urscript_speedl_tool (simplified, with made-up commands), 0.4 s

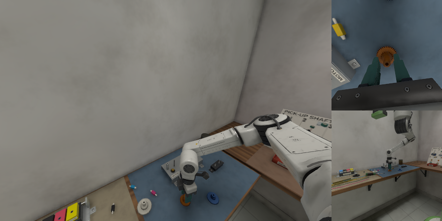R 101 605 356, 1 100 0, 29 0 -96, 33. Base. Camera 1526, 0 37 93, 100 0 0

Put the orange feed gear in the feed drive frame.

speedl(in_tool([-0.002, -0.001, 0.000, 0.00, 0.00, 0.00]), a=5)
rq_move(255)
set_base([0.000, 0.000, 0.000])
